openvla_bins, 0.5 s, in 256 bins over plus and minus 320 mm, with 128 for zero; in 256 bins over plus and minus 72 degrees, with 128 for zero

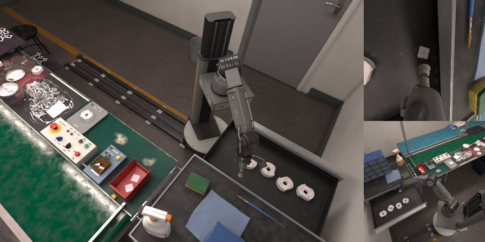R 281 264 1067, -6 91 40, -41 34 -84, 40. Base. Camera 1192, 4 -59 -80

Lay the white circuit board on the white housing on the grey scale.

125 154 144 158 123 137 0 128 128 128
